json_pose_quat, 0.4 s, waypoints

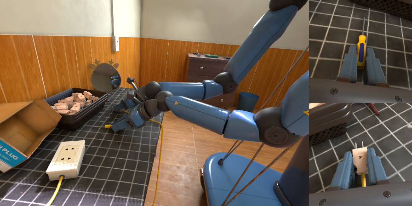R 713 -142 541, 78 -24 -57, -29 -96 1, 25. L 659 22 539, 82 7 -57, 8 -100 0, 16. Camera 450 513 879, 12 -91 -40, -99 -16 7
{"right": {"position": [0.713, -0.142, 0.541], "rotation": [0.070, 0.878, -0.128, 0.457], "gripper": 0.025}, "left": {"position": [0.659, 0.022, 0.539], "rotation": [0.019, -0.885, -0.037, -0.463], "gripper": 0.016}}

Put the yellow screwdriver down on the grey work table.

{"right": {"rotation": [0.070, 0.877, -0.128, 0.457], "gripper": 0.042}, "left": {"position": [0.660, 0.022, 0.539], "rotation": [0.019, -0.885, -0.036, -0.463], "gripper": 0.032}}
